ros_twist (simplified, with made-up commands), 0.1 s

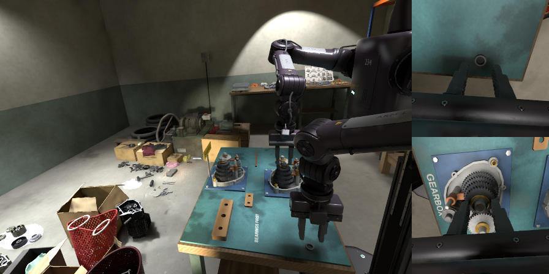R 364 34 117, 0 0 -100, 100 1 0, 33. L 317 317 47, 0 0 -100, -100 0 0, 35. Base. Camera 439 776 508, 27 -90 -35, -96 -25 -10

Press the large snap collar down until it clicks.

right_twist: {linear: {x: 0.000, y: 0.000, z: 0.000}, angular: {x: 0.00, y: 0.00, z: 0.00}}
right_gripper: {position: 0.033}
left_twist: {linear: {x: 0.000, y: 0.000, z: 0.000}, angular: {x: 0.00, y: 0.00, z: 0.00}}
left_gripper: {position: 0.035}
cmd_vel: {linear: {x: 0.000, y: 0.000}, angular: {z: 0.00}}
